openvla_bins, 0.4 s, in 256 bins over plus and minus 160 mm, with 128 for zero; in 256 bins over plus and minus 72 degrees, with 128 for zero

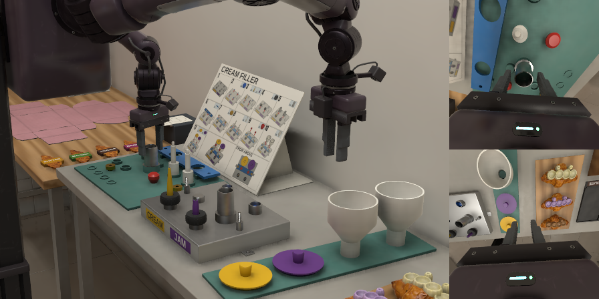R 211 5 1402, 1 94 33, 51 28 -81, 28. L -211 -3 2095, 0 94 33, -67 25 -70, 56. Base. Camera 1613, -1 -94 -33

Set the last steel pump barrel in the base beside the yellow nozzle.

128 128 128 128 128 128 64 128 135 131 128 128 128 130 128 128 128
